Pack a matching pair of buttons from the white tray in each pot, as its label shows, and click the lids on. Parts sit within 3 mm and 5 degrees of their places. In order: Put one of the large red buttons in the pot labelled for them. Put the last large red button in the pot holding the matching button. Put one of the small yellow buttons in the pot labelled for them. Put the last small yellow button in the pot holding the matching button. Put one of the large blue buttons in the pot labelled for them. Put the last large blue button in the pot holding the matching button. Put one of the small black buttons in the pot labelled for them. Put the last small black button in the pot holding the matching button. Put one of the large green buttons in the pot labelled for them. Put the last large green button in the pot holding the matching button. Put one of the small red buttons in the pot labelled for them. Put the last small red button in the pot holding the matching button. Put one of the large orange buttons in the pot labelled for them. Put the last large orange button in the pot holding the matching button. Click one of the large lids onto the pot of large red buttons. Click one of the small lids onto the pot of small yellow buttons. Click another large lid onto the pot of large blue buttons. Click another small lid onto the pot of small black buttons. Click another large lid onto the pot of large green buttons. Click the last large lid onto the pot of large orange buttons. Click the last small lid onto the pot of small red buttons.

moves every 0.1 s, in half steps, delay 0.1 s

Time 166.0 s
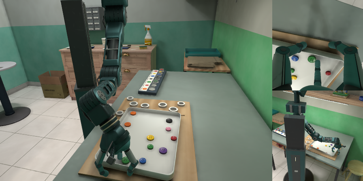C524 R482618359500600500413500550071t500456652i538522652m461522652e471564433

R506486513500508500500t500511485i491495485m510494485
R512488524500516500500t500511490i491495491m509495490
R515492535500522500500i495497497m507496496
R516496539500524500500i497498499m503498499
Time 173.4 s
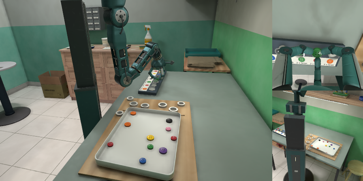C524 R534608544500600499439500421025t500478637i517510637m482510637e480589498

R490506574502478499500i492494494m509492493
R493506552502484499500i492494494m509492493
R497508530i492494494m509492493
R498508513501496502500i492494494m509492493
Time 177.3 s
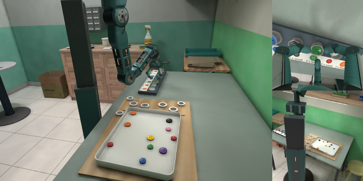C524 R532612556500600500449500414044t500469638i526515638m474515638e482588501

R513464429500522500500t500490513i509505512
R518482404500528500500i505503506m495503506
R521494393500530500500
R520498391498530501500t500499500
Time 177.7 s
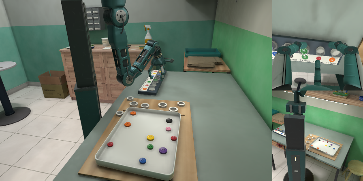C524 R536605539500600501435501424071t500457653i538522652m462522652e481589498

R523500392497530499500t500498500
R523502394497530499500
R521502393498530501500
R520500391498528501500
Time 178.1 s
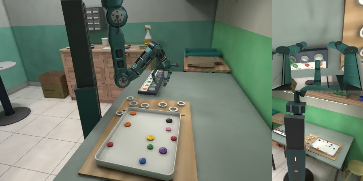C524 R540605516500600501419500441072t500456652i538522652m461522652e476589494

R516500390498528501500
R510502390498530501500
R501502391498528501500
R493500391497526499500
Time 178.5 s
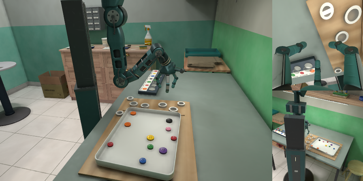C524 R543605492500600501408500460072t500456653i538522652m461522652e476589494

R483500392497526499500
R473500393498526501500
R463500396498524501500
R454500401498524501500
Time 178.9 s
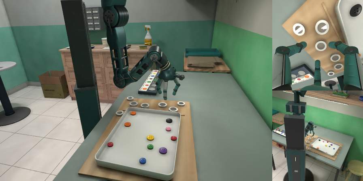C524 R538605469500600501402500478072t500456653i538522652m461522652e477589492

R445502406498526501500
R438500410498526501500
R429500415498524501500
R423500421498524501500
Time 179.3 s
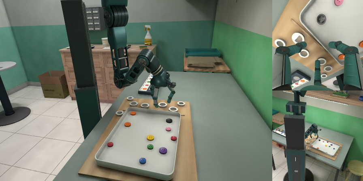C524 R526605449501600501400501497072t500456653i538522652m461522652e478589490

R419500427499524503500
R415500430499526503500
R414502433499526503500
R414500433499526503500
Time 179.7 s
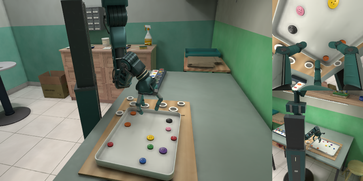C524 R508605433501600500401501516072t500456653i538522652m461522652e477589487

R413500431501524502500
R413500431501524502500
R414500433498522501500
R414500433498518501500
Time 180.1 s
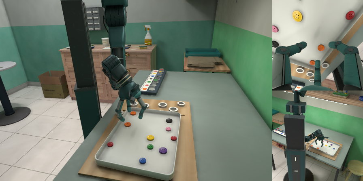C524 R489605418501600501406500534072t500456653i538522652m461522652e474587478

R414500433499512503500
R414500433499506503500
R419506435
R425514442500496500500
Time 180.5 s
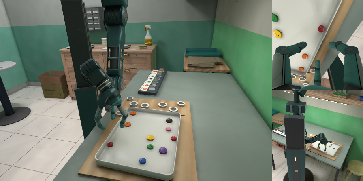C524 R470606404501600500409500541072t500456653i538522652m461522652e468584466

R442524455498488501500
R461532470499484503500
R481530485499486503500
R494522495498492501500
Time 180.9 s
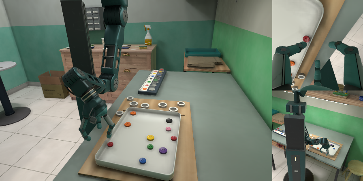C524 R459611395500600501406500533072t500456653i538522652m461522652e462580458

hold
R500502500
R500500500
hold
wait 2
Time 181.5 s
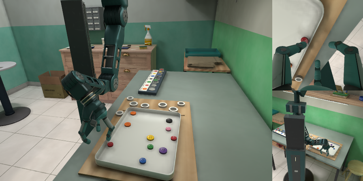C524 R458613395500600500405500531072t500456653i538522652m461522652e462580458

hold
R502506499
R503514501
R503520501
R503522501
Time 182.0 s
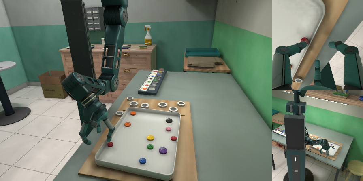C524 R459615395500600500405500531072t500456653i538522652m461522652e462580459

R502516499
R500510500
hold
R500504500
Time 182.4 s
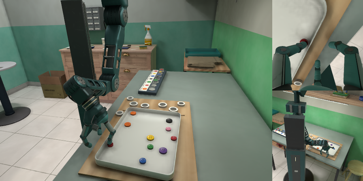C524 R459618395500600499405501531072t500456652i538522652m461522652e463581460

R508504498
R518504497
R526504496
R530504495
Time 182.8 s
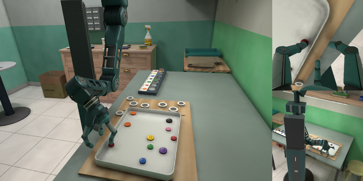C524 R461618394501600499405501531072t500456652i538522652m461522652e463581460

R526504496
R520502496
R512500498
R504496499
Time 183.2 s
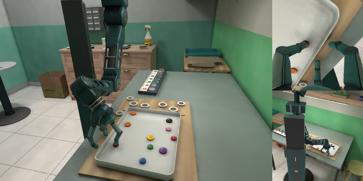C524 R466618393501600499405501531072t500456652i538522652m461522652e465581460

hold
hold
hold
R502492499t500505493i495497492m506497492
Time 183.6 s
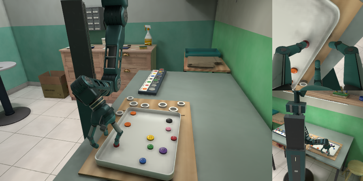C524 R466618393500600500405500531072t500456653i538522652m461522652e465581459

R508488498t500510488i490494485m510494485
R523490493500496500500t500512485i490494486m510494486
R536494489500494500500t500511490i491495491m509495491
R540498487500494500500t500507495i491495497m509495497
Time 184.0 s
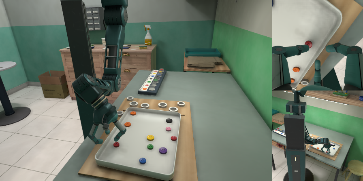C524 R471616392500600500404500529046t500469638i527516637m473516637e467581458

R536500489500494500500t500504499i492495499m508495499
R525500492t500503500i495497500m505497500
R515498495500498500500t500505500i497498500m503498500
Rt500503500
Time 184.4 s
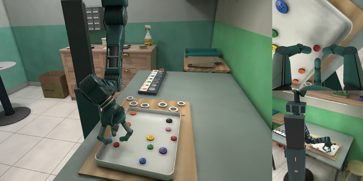C524 R477616390500600500403500526031t500474637i520511637m480511637e469580456

R502500499t500499498i496498498m504498498
Rt500501500i499500500m501500500
Rt500502499i498499499m502499499
Rt500505499i496498498m504498498
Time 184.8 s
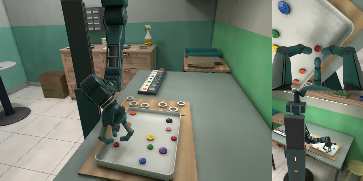C524 R477616390500600500403500526027t500475636i518510636m482510636e469580456

Rt500501500i501500500m499500500
Rt500501501i502501501m498501501
hold
hold
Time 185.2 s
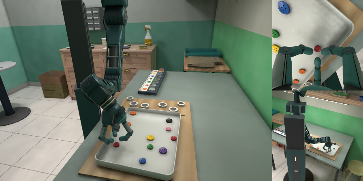C524 R477616390500600500403500526026t500478636i518510636m482510636e469580456

R499508503
R497516505
R497526505
R499532504
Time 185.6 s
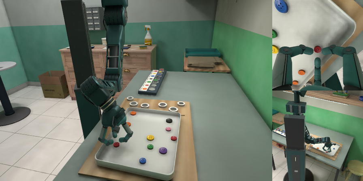C524 R477619391500600500403500526026t500478637i518511636m482511636e469581458

R499528503
R499518503
R500508500
hold
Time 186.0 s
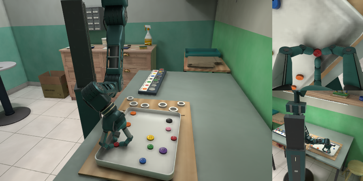C524 R476623391500600500403500526026t500478637i518511636m482511636e469581459

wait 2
Rt500506500i496498500m504498500
R500498500
Ri496498500m504498500
hold
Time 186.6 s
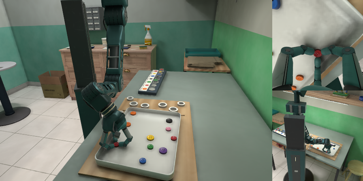C524 R476623391500600500403500526020t500482637i516509637m484509636e469581459

Rt500501499i497498498m503498498
Rt500502498i495497497m505497497
Ri495497496m505497496
Rt500503497
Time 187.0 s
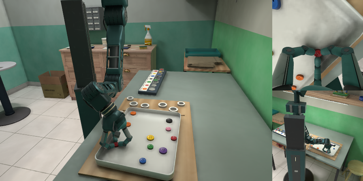C524 R476623391500600500403500526019t500483637i516509637m484509637e469581459

Ri494497496m506497496
Rt500504497i493496495m507496495
Rt500505497
R500498500i492495495m508495495
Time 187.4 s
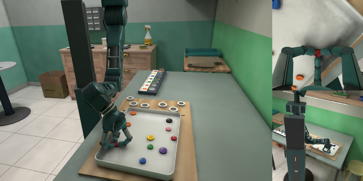C524 R476623391500600500403500526019t500483636i516509636m484509636e469581459

R500496500
R500490500
R500482500
R501464502
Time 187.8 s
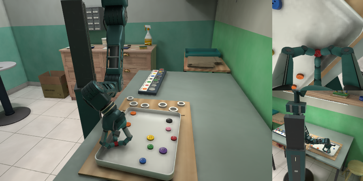C524 R476622391500600500403500526019t500483636i516509637m484509636e469581459

R504442507500498500500
R520438525
R544454553502498499500
R561474575502496499500i491495494m509495494
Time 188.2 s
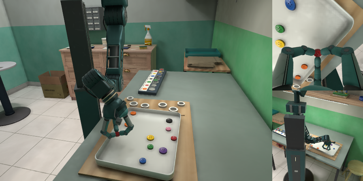C524 R479610395500600499403500525019t500483636i516509637m484509636e470581458

R568490584500494500500
R569498585500492500500
R569500585502488499500
R568500584502484499500
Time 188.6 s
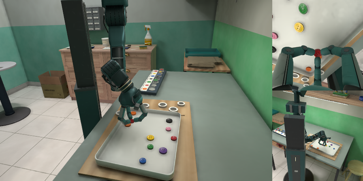C524 R494608413500600499402500520019t500483636i516509637m484509636e475586470

R568502584502480499500
R568502584502478499500
R568500584502476499500
R568500584501476497500
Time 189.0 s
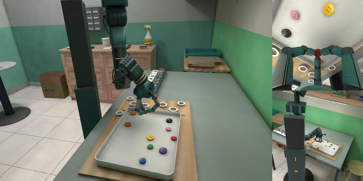C524 R509608431499600500400499505019t500483636i516509637m484509636e477588483

R568500584501476497500
R568500584501474497500
R568500584502474499500
R567500586502474499500
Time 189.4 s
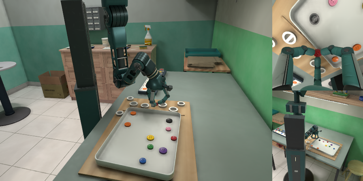C524 R524608450500600500401500486019t500483636i516509637m484509636e476589491

R562500590499476498500
R553500595501476497500
R544500599501474497500
R534500602502474499500
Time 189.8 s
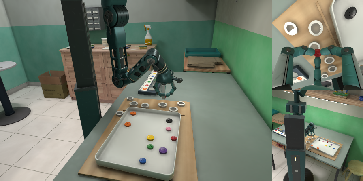C524 R537608472500600499406499465019t500483636i516509637m484509636e475589494

R527502605502474499500
R518502605502476499500
R508500606502476499500
R496500608501474497500
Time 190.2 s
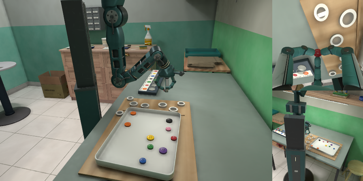C524 R541608493499600499413499450019t500483636i516509637m484509636e473589494

R486500609501474497500
R478500605502474499500
R470500604503476501500
R466500601502476499500
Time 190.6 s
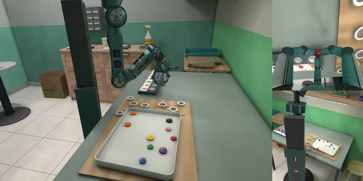C524 R536608519500600499426499433019t500483636i516509637m484509636e471589493

R465502595502474499500
R469504581503476501500
R475506567503482501500
R481508548502488499500
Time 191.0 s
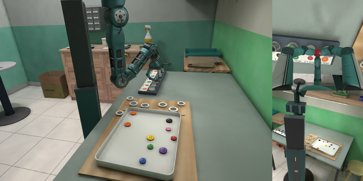C524 R529608535500600500437500422019t500483636i516509637m484509636e472589493

R489510526500494500500
R495508512501496502500
R499504504
R501502502502500499500
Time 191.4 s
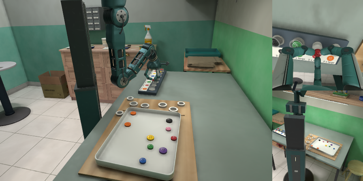C524 R527610540500600500441499419019t500483636i516509637m484509636e473589493

R500500500
hold
hold
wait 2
R500506500
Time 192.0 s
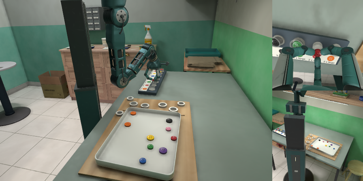C524 R527610540500600500441500419019t500483636i516509637m484509636e473589493

R500514500
R500520500t500504498i491494493m509494493
R500522500
R501516502
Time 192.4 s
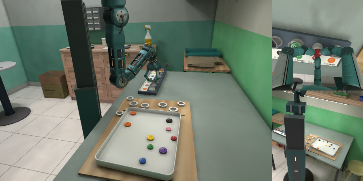C524 R527614540500600500441500419019t500483636i516509636m484509636e471589491

R501510502
R500504500
hold
R500500500
hold
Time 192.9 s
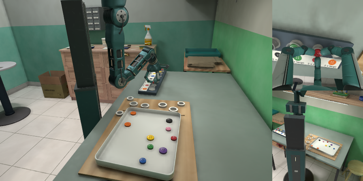C524 R527615541500600500441500419019t500483636i516509636m484509636e471589491

Rt500503498i493495495m507495495
Rt500501499i498498498m502498498
Rt500499500i501500500m499500500
Rt500498500i501501500m499501500
Rt500497500i502501500m498501500
Rt500496500i503502500m497502500
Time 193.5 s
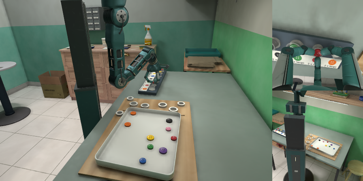C524 R527616541500600500441500419021t500481636i516509636m484509636e471589491

hold
hold
hold
hold
R500490500t500495500i505503500m495503500
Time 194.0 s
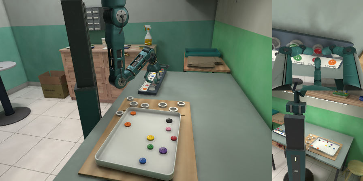C524 R527615541500600500441500419027t500478636i519511636m481511636e471589491

R501476497t500489501i509505500m491505500
R508460485500504500500t500487506i513508508m487508508
R519454467500510500500t500483515i515509515m485509515
R533464439498516501500t500487514i509505513m491505513
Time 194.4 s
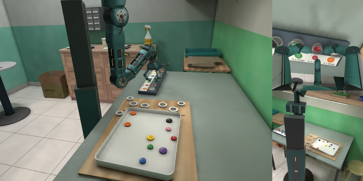C524 R528611539500600500440500420045t500469638i526515638m474515638e472589492

R545480417498520501500i507504508m493504508
R548492405500522500500
R544500400500522500500t500498502i502501502m498501502
R535502399498520501500t500499500
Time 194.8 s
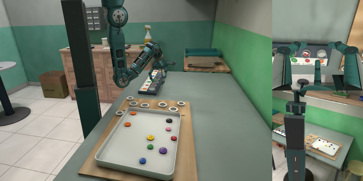C524 R537605523500600501430501429071t500456652i538522652m462522652e475589494

R527500397498518501500
R518500396497516499500t500501499
R511500394497518499500
R500500393498518501500
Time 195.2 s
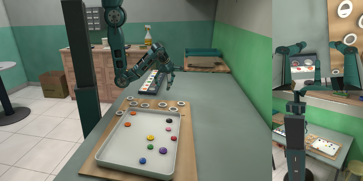C524 R543605501500600501420501439073t500455652i539522653m461522653e477589494

R491500392498518501500
R484500394498520501500
R480500395498520501500
R478500396498520501500
